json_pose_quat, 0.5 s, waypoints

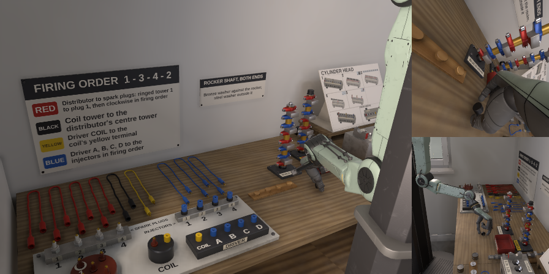R 508 -63 821, 2 -45 -89, 100 6 0, 22, tips 20 28 148, 20 85 150, 8 52 89, -13 48 79. Base. Camera -559 438 1501, 91 -6 -41, -6 -100 2
{"arm": {"position": [0.508, -0.063, 0.821], "rotation": [0.168, 0.668, 0.707, -0.160], "gripper": 0.022, "thumb": [0.020, 0.028, 0.148], "index": [0.020, 0.085, 0.150], "middle": [0.008, 0.052, 0.089], "ring": [-0.013, 0.048, 0.079]}, "base": [0.000, 0.000, 0.000]}

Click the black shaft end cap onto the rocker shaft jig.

{"arm": {"position": [0.507, -0.061, 0.819], "rotation": [0.303, 0.624, 0.659, -0.290], "thumb": [0.020, 0.027, 0.148], "index": [0.020, 0.084, 0.150], "ring": [-0.013, 0.049, 0.079]}}
